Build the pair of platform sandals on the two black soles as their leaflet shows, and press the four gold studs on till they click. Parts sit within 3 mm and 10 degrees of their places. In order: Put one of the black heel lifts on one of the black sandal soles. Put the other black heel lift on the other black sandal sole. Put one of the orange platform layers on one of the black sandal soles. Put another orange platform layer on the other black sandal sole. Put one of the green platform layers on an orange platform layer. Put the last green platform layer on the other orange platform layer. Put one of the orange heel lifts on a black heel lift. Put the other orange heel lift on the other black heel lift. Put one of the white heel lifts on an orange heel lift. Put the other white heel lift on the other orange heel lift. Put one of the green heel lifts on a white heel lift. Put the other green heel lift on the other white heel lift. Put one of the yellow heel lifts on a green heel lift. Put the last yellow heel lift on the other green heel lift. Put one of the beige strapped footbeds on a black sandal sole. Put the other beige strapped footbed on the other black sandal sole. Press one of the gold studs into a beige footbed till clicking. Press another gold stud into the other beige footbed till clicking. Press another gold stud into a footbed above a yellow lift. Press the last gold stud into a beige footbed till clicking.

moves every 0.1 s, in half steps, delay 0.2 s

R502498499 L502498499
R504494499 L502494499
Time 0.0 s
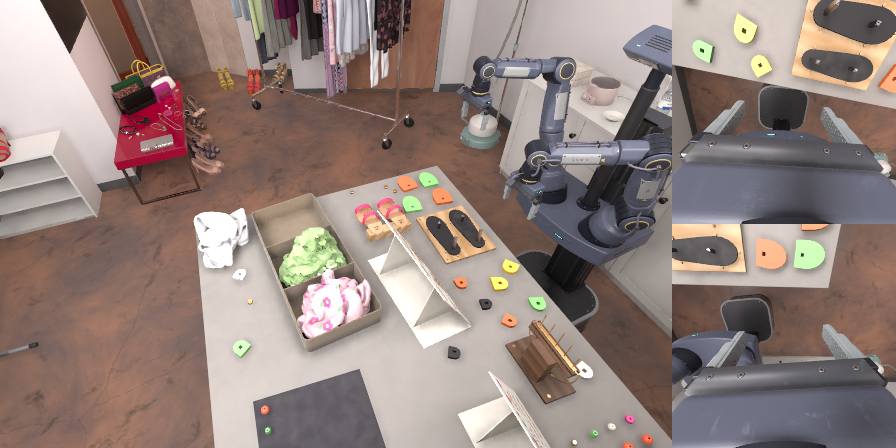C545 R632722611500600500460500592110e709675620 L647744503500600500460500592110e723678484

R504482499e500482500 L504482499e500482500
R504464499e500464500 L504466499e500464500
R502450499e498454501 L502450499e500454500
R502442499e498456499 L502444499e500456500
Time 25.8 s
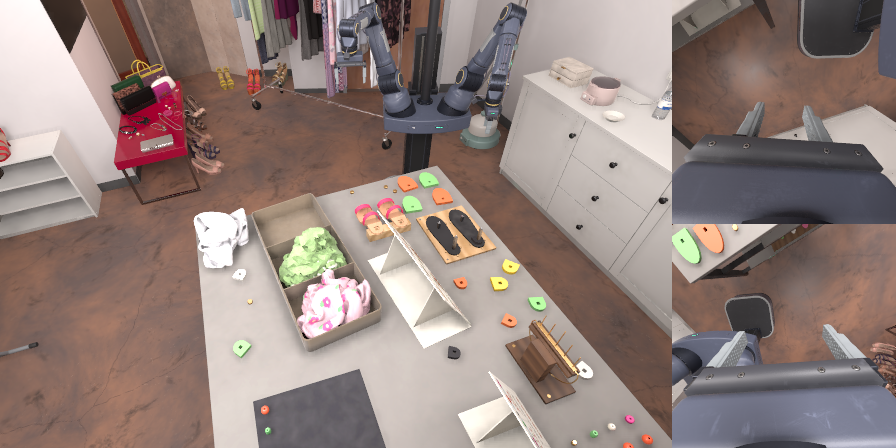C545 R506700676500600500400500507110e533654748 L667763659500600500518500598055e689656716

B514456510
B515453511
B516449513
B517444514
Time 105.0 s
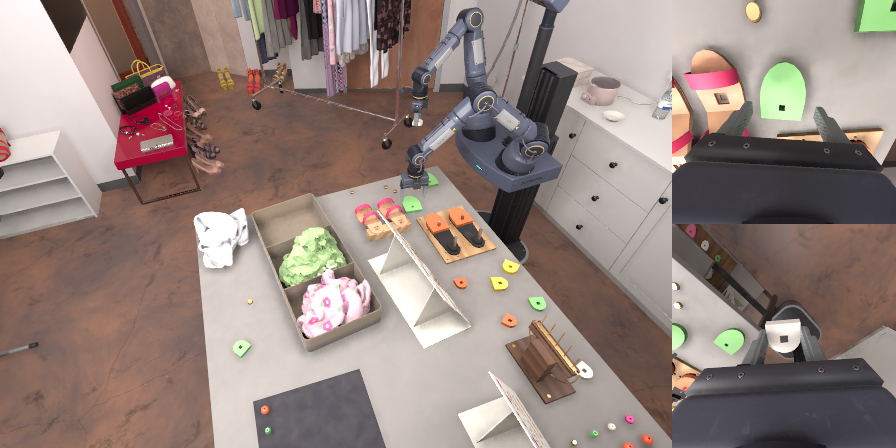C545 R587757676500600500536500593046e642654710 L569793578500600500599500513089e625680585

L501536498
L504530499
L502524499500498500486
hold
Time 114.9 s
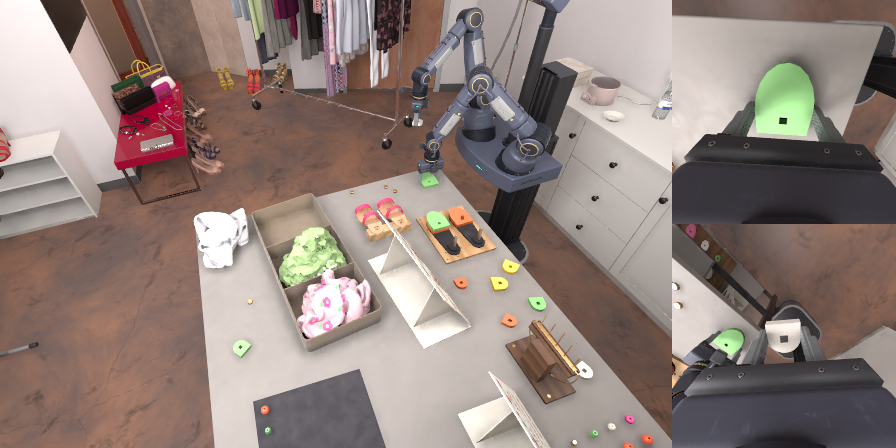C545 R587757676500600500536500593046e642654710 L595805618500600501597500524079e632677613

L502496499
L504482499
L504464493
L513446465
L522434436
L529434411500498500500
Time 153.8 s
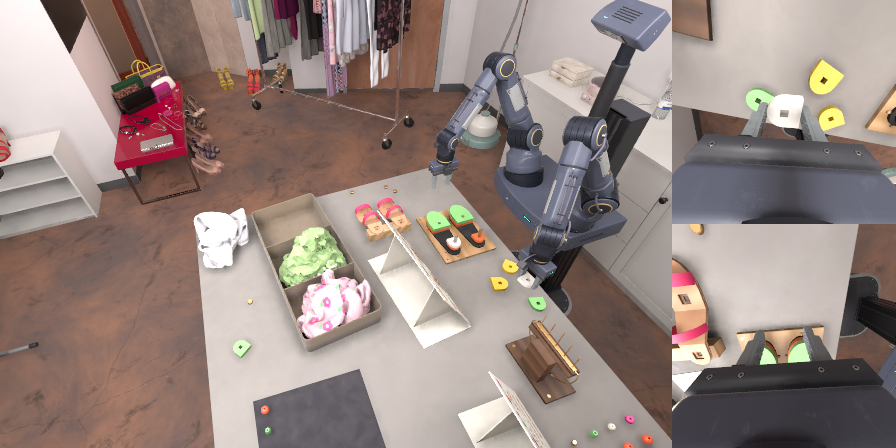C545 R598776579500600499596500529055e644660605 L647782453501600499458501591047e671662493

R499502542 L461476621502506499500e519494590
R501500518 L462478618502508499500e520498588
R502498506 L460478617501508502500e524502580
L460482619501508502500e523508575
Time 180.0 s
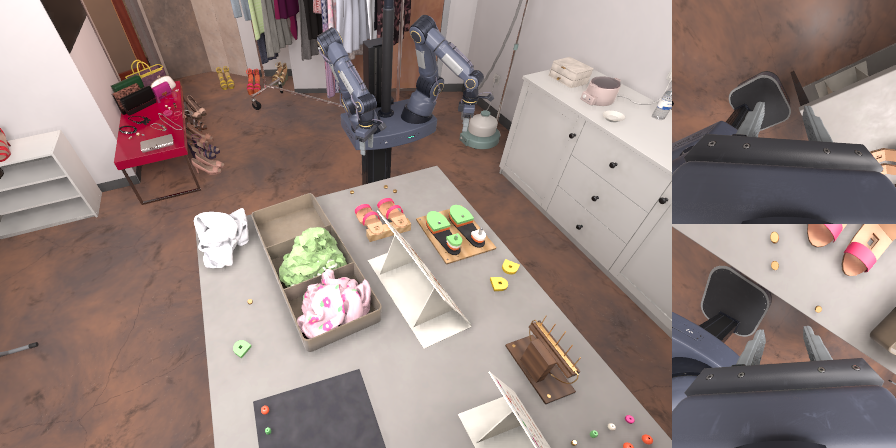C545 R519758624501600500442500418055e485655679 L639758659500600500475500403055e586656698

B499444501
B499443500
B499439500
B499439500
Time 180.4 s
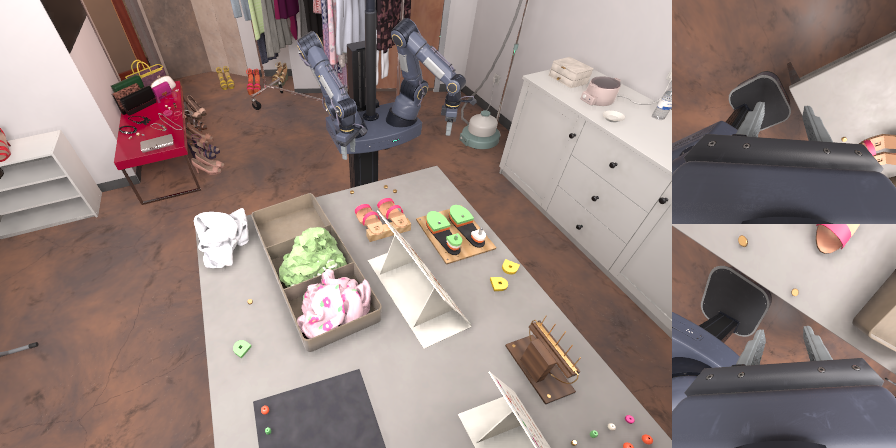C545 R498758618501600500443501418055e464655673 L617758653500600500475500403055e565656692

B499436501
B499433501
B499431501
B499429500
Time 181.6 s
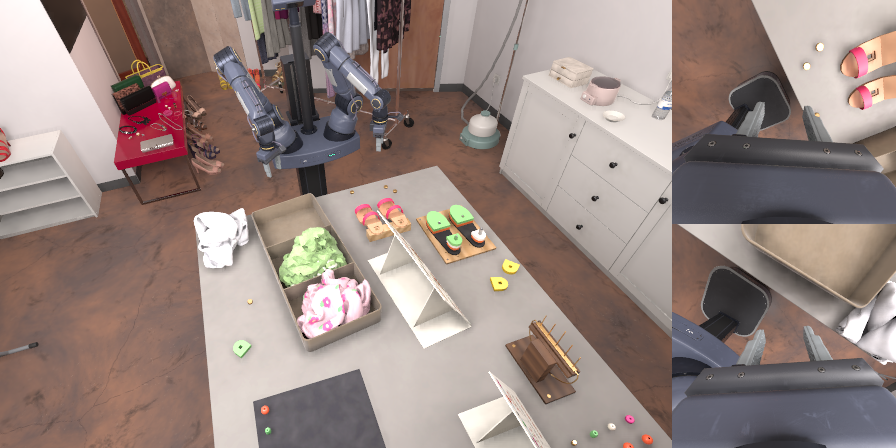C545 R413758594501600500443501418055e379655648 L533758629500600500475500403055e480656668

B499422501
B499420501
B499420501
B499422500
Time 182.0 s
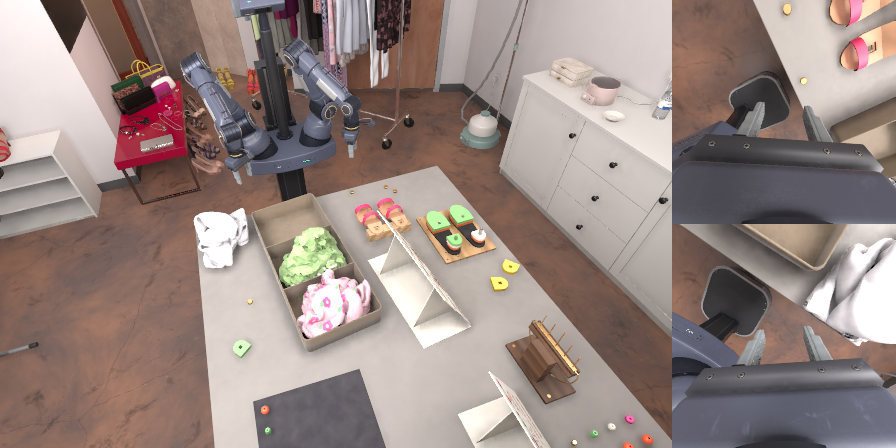C545 R382758585501600500443501418055e347655639 L501758621500600500475500403055e448656659

B499422500
B498423500
B498423501
B499425501
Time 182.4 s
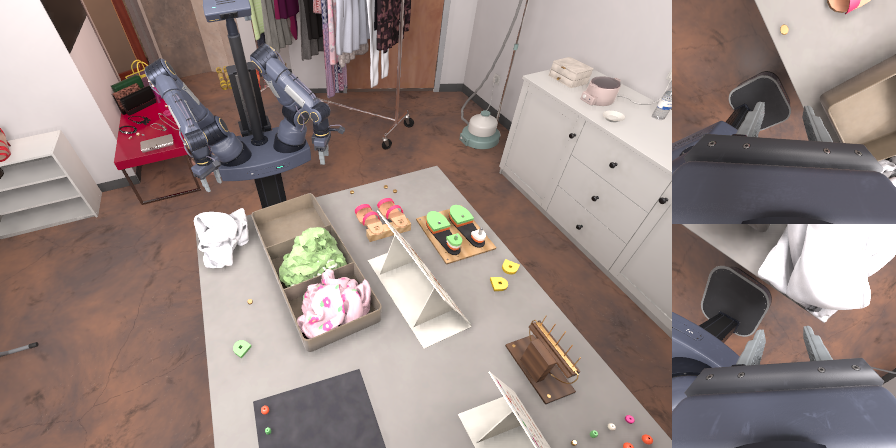C545 R350758575501600500443501418055e315655630 L469758611500600500476500403055e416656650

B499426501
B499429500
B499431500
B499431501
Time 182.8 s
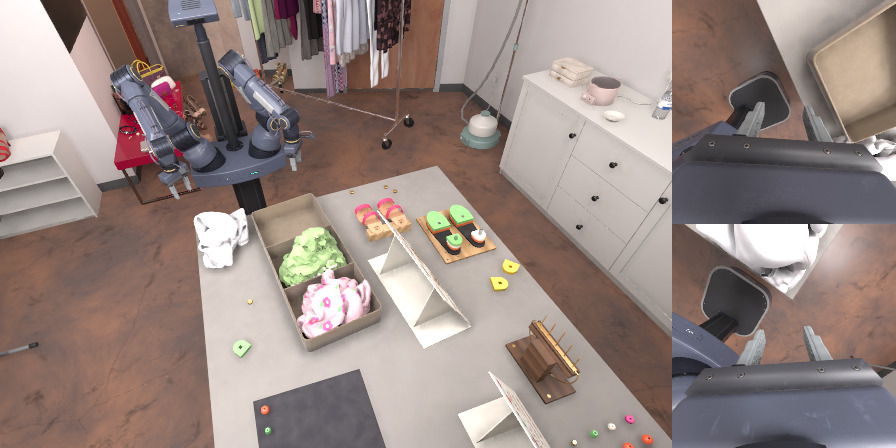C545 R319758566501600500444501417055e284655621 L438758603500600500476500403055e385656641

B499433501
B499435501
B499437500
B499439500
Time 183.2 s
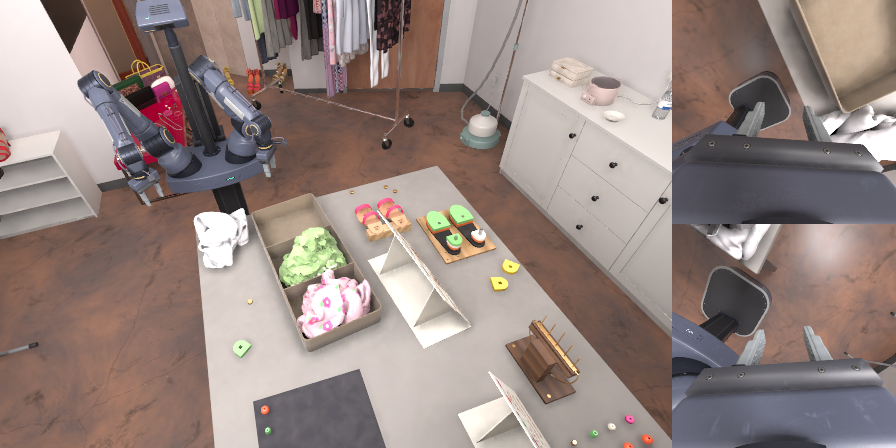C545 R291758558501600500444501417055e256655613 L410758595500600500476500403055e357656634

B500442500
B500445501
B499448501
B499450501
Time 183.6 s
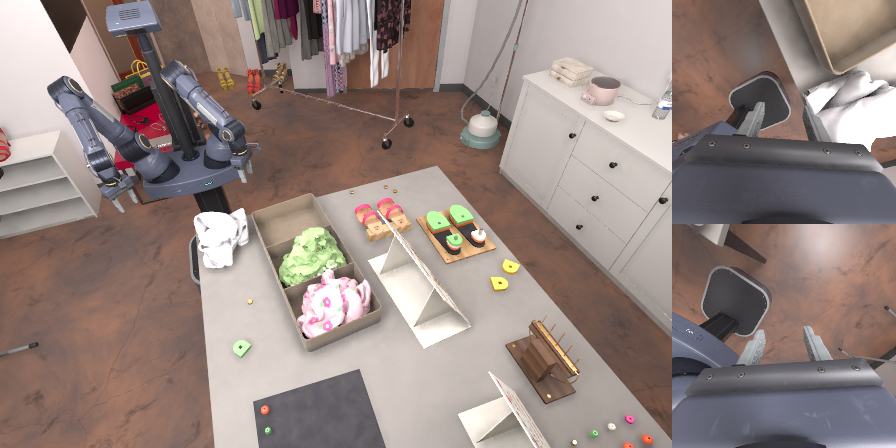C545 R266758551501600500444501417055e232655606 L385758588500600500476500403055e333656626

B499454500
B499456500
B499459500
B500463500
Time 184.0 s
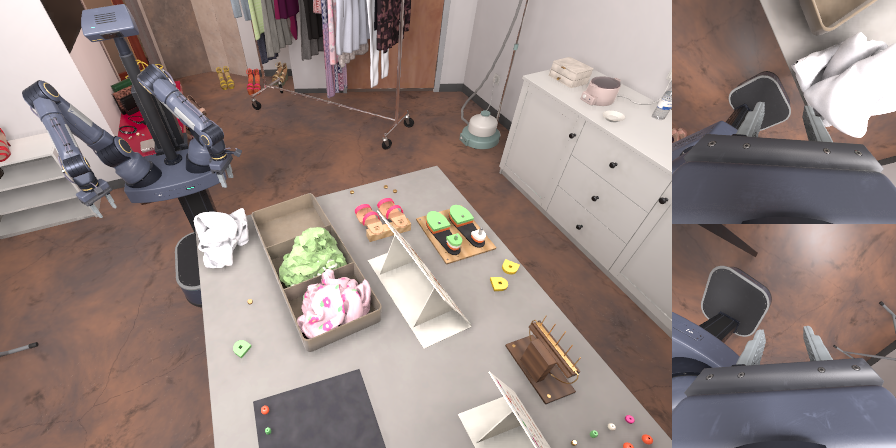C545 R246758545501600500444501417055e211655600 L365758582500600500476500403055e312656620

B500467500
B500470501
B499474501
B499477500
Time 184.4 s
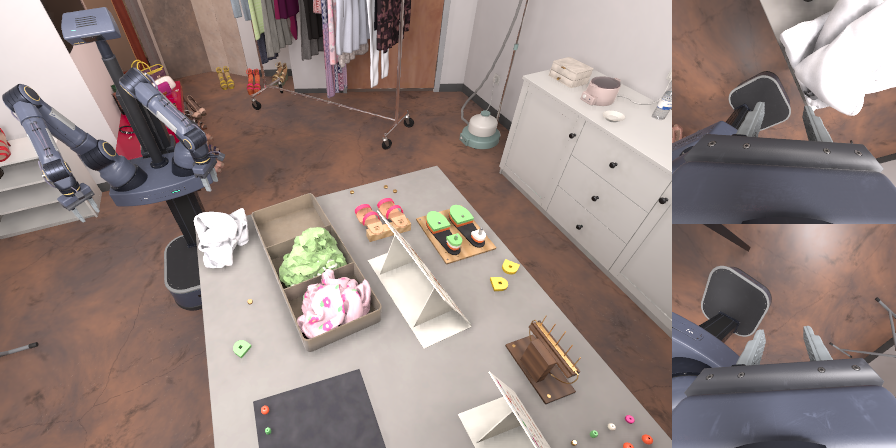C545 R231758540501600500444501417055e196655595 L350758577500600500476500403055e297656616

B500480500
B500484500
B500488500
B500492500
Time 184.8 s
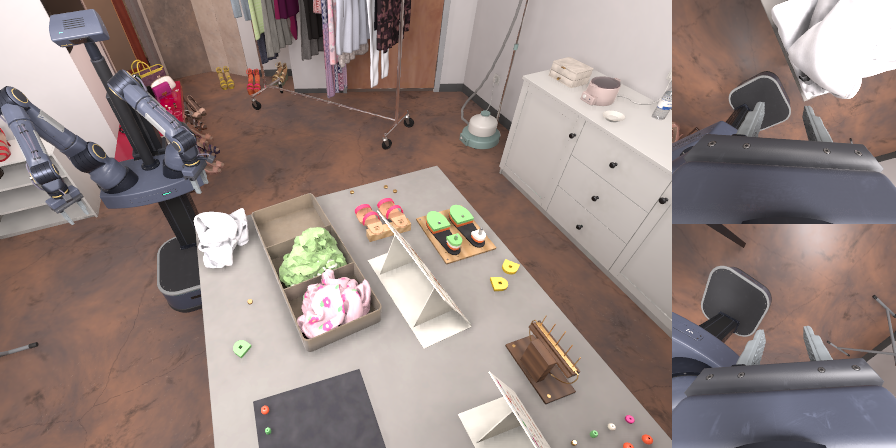C545 R221758538501600500444501417055e186655592 L340758575500600500476500403055e287656613

B500496500
hold
hold
hold
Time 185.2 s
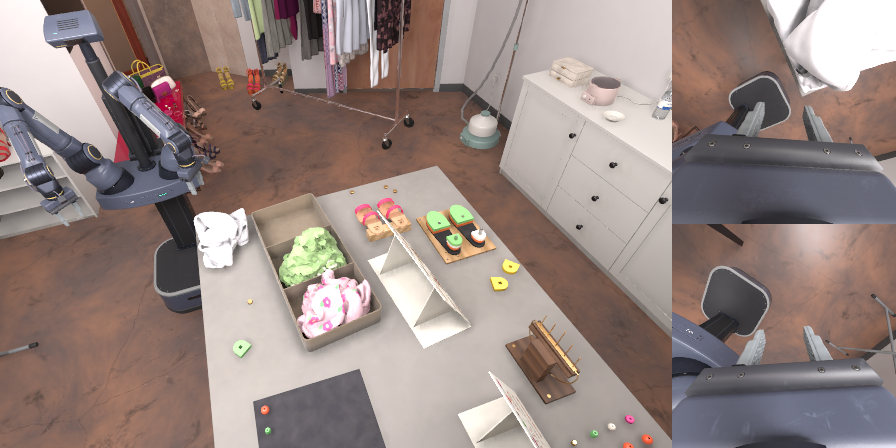C545 R218758536501600500444501417055e183655591 L337758574500600500476500403055e284656612

B502498503
B505493509
B509488517
B512484524
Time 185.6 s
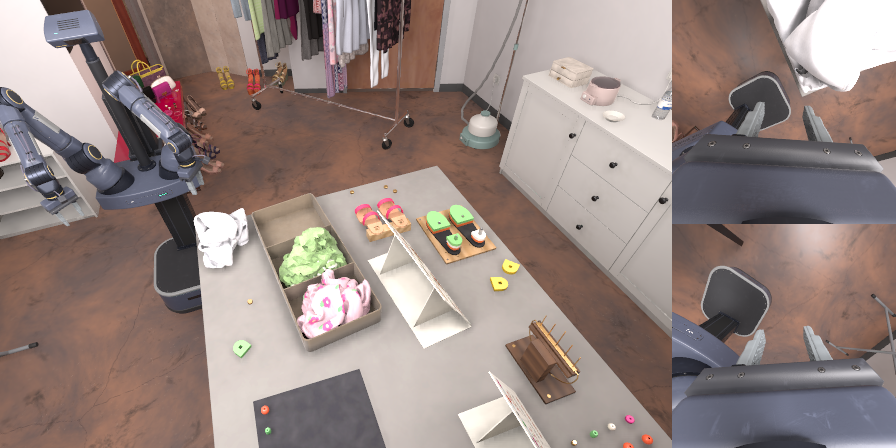C545 R218758536501600500444501417055e183655590 L337758574500600500477500403055e284656612

B516480530
B520475538
B523472543
B526467549
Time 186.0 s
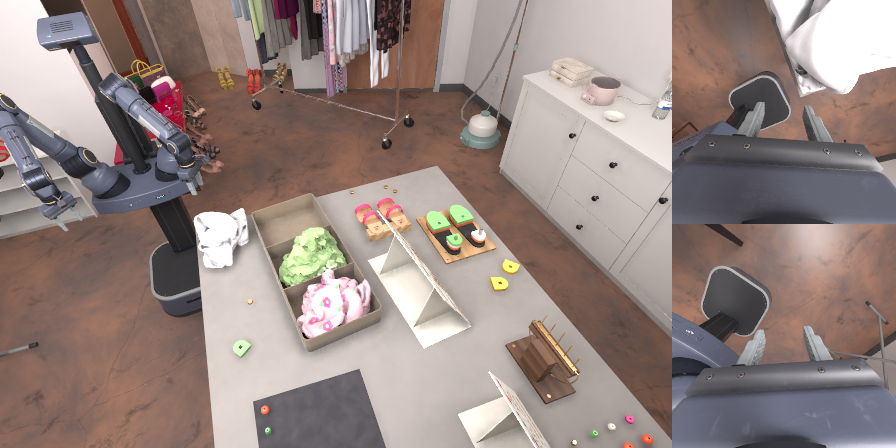C545 R221758528501600500450500413055e182655579 L337758573500600499483499401055e281656607

B530463556
B532461560
B536457566
B538454570
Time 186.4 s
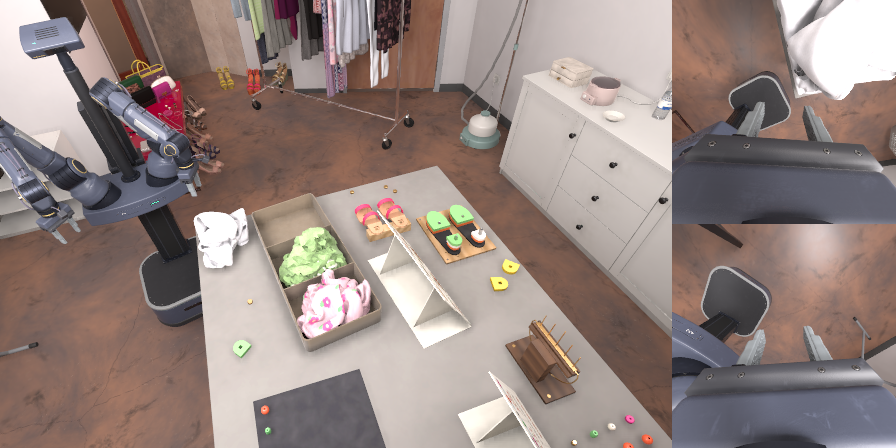C545 R227758510501600500462501407055e181655555 L336758571500600500497500400055e276656597

B540452574
B543449579
B545448581
B547446583
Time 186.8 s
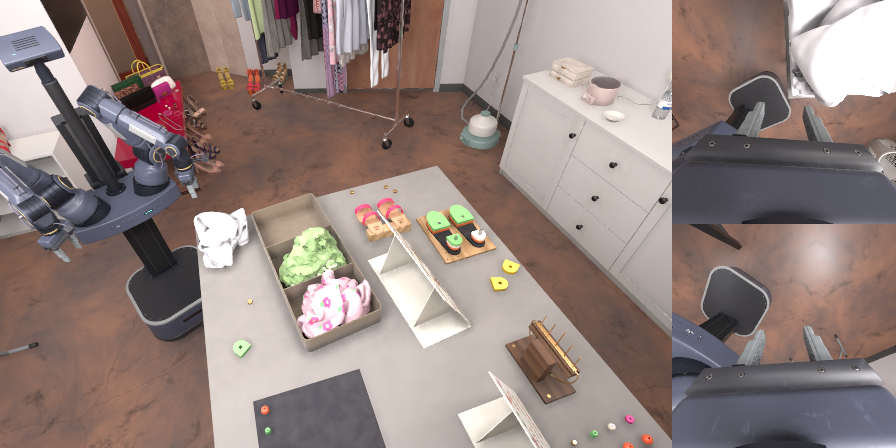C545 R239758489500600501479501402055e187655522 L335758568500600500515500401055e271656582

B547445585
B548444587
B548445586
B549445586
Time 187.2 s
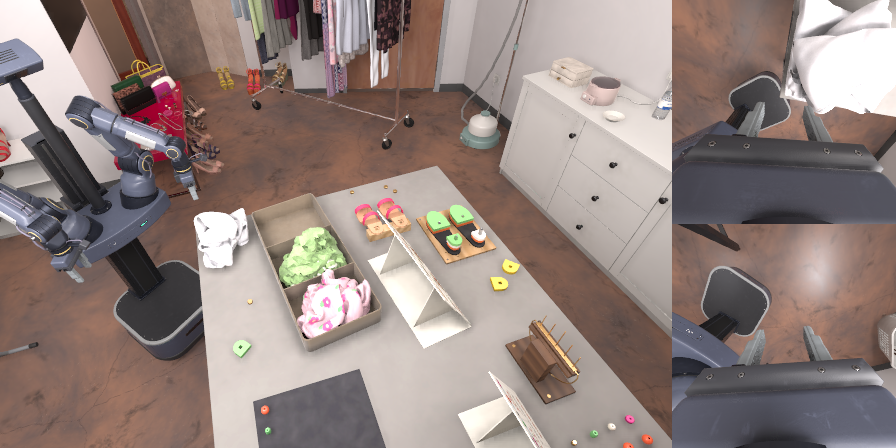C545 R264758462500600501507501400055e203655484 L335758565500600499541499409055e270656562

B549444588
B548444587
B547445586
B545447581
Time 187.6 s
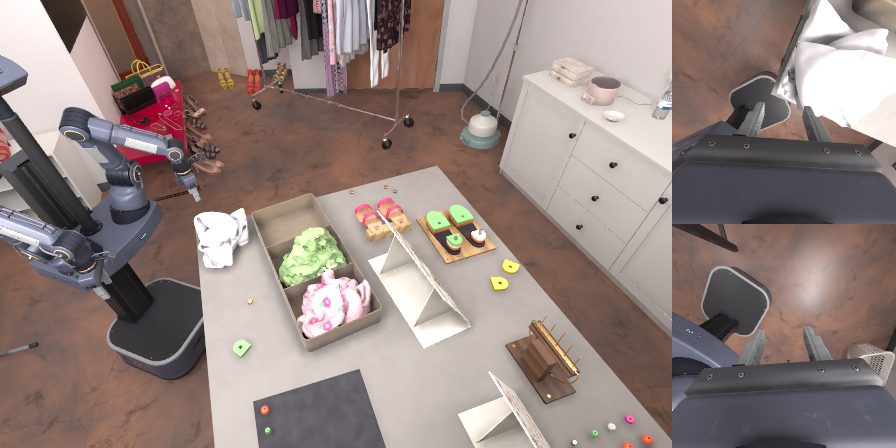C545 R293758444500600501531501405055e229655450 L337758561500600500562500422055e274656542

B544448580
B542451576
B540453573
B538455569
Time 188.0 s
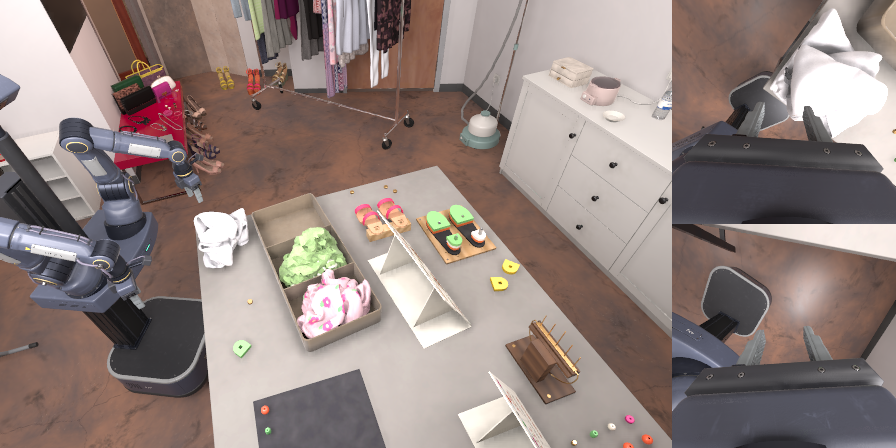C545 R325758434500600501553501415055e261655424 L339758558500600500579500439055e282656525

B534460562
B532462559
B528465553
B524469546
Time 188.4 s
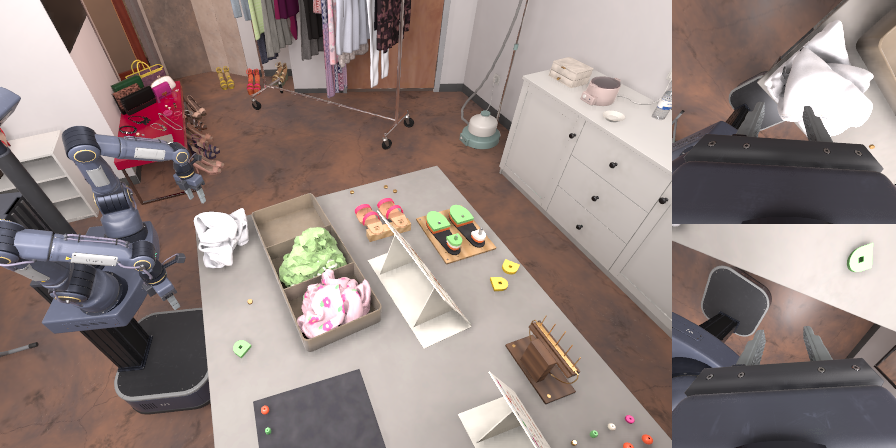C545 R352758432500600501569501428055e292655409 L341758556500600500590500457055e292656512

B521473541
B518478533
B515481528
B510487520
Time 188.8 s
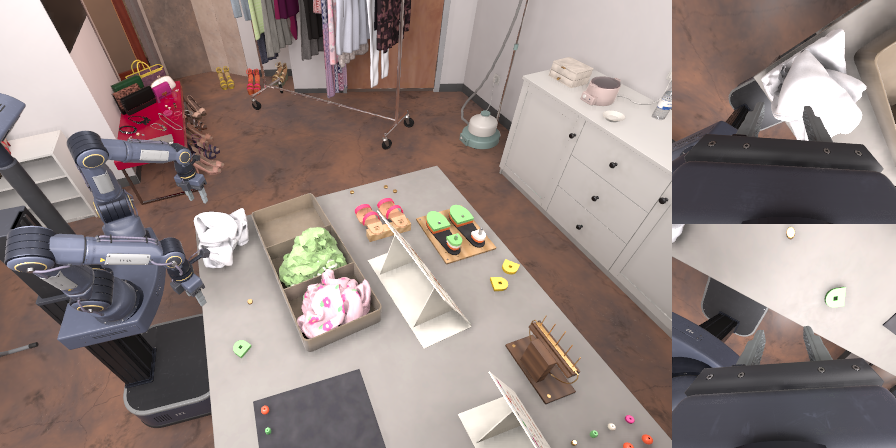C545 R369758433500600501578501437055e314655402 L342758555500600500595500468055e300656505

B507491513
B503496506
hold
hold
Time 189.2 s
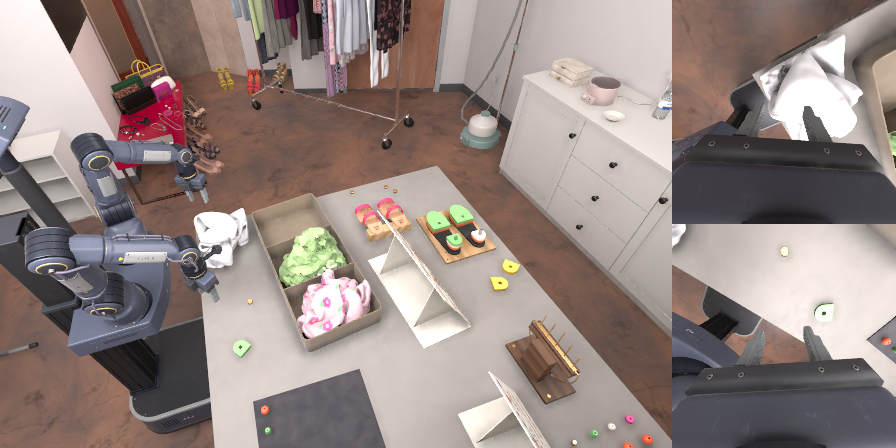C545 R380758435500600501583501444055e325655400 L343758554500600500597500476055e304656501

hold
hold
R506514490500500500521 L508500485500504500487
R514530477 L519500466500510500500
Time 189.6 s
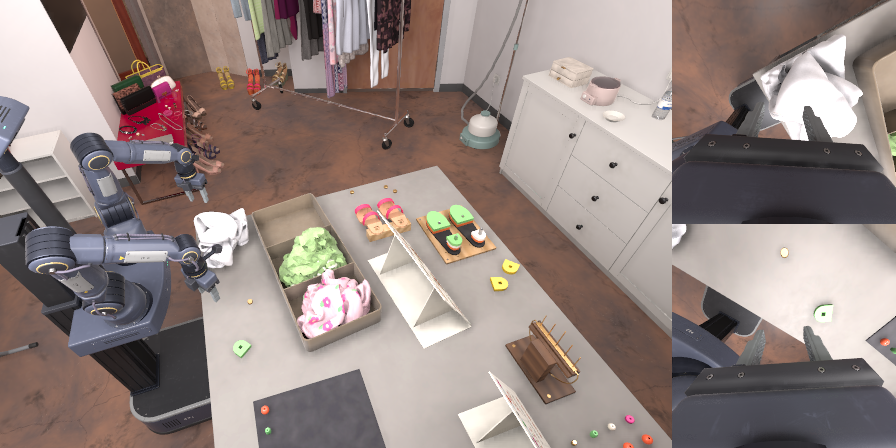C545 R380758435500600501583501444055e325655400 L343758555500600500597500476055e304656501

R530558458 L541502437500520500500
R542578443499500498500 L556502416500528500500
R548592433 L566502401500532500500
R546590433 L569502398500534500500e509520456
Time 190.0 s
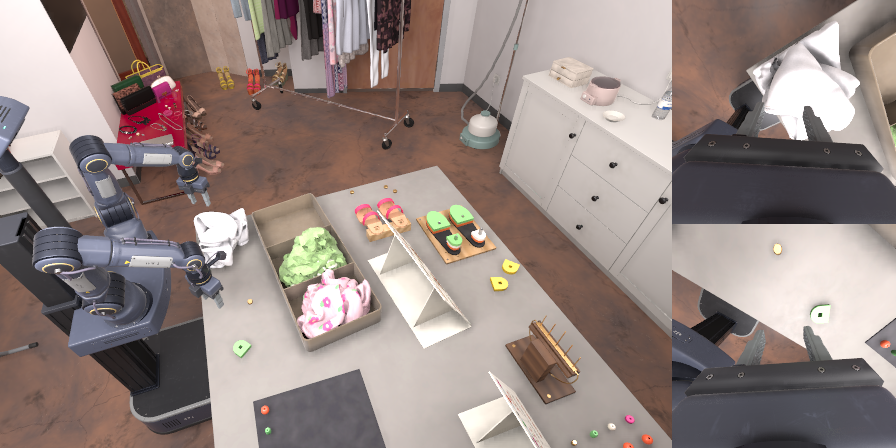C545 R382762432499600501583501444055e331656401 L346758550500600500596500471055e304657498

R542582441 L567504398500534500500e514522459
R537570448 L567504398498534501500e516524462
R527550461 L569504398498532499500e519526466
R514530477 L570506400499532498500e524528468
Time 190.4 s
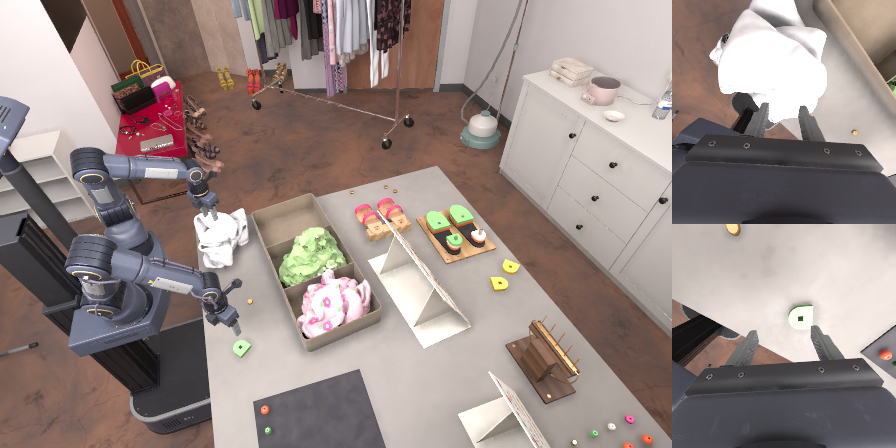C545 R392781419500600501583501444076e347664400 L360759529500600501586501450042e305661489

R506512492 L568514400499534498500e531532471
L564526403498532499500e540538470
L564542408498530499500e548546470
L562556410498530499500e552554471
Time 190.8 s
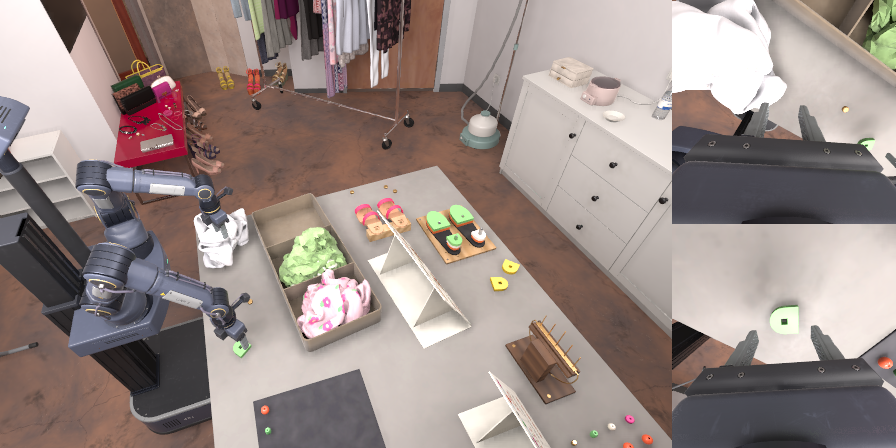C545 R397791411500600501583500444076e353669399 L377761504500600501570501428042e310667482

L558562416499528498500e553560473
L558566417499528498500e553566473
L558566417499528498500e554572477
L559568419499528498500e555578481
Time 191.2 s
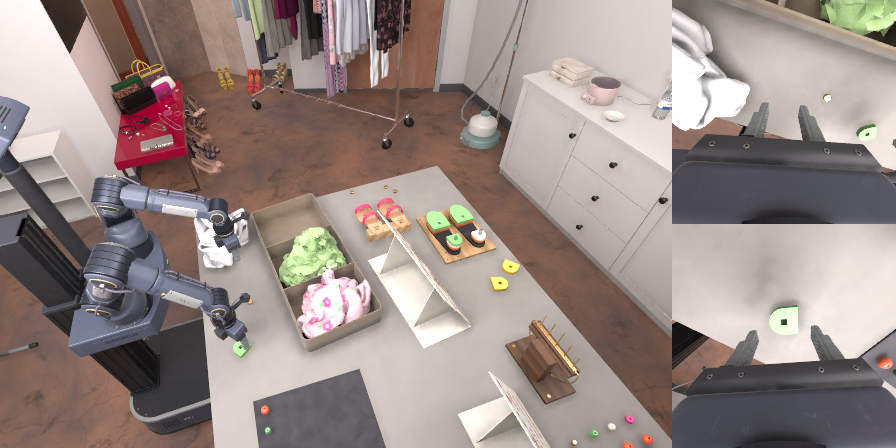C545 R398791411500600501583500444076e353669399 L388770487499600500555500416042e320678475

L552560427498524499500e548576485
L542550441498520499500e539566491
R496498501 L528534459499514498500
L518520476499510498500
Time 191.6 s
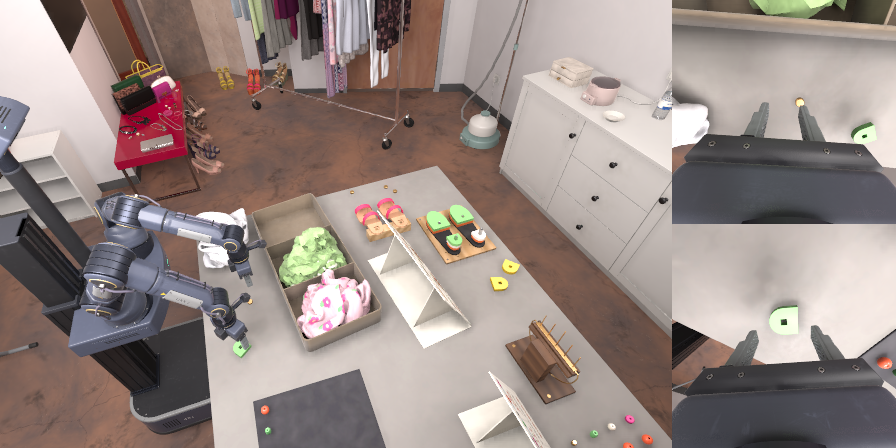C545 R398791411500600500583500444076e353669399 L402786467499600500535501406042e331694470

L507506490
hold
hold
L499498502
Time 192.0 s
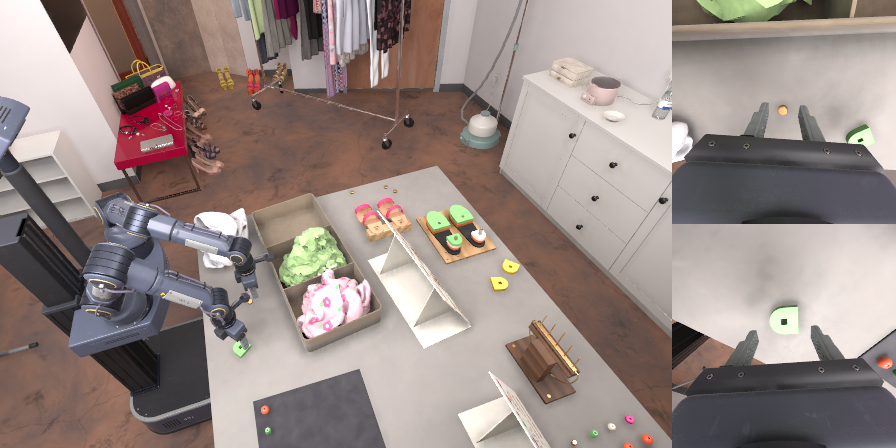C545 R398791411500600500583500444076e353669399 L406791461499600500527500404042e335701470

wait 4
L499498502
hold
L499498502
hold
hold
R499516502498502501500 L485514498
R499534502 L469530494
R499550502 L462548490
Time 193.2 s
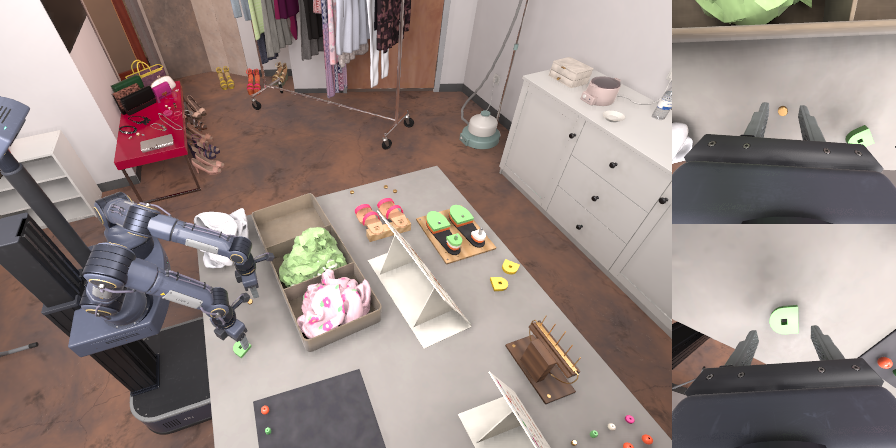C545 R397791411500600501583500444076e353669399 L407791461500600500528500404042e335701470

R498554501 L464554489
R498546501 L476548494
R498526501500500500460 L492530500500500500460
R498510501500502500460 L496514501500500500460
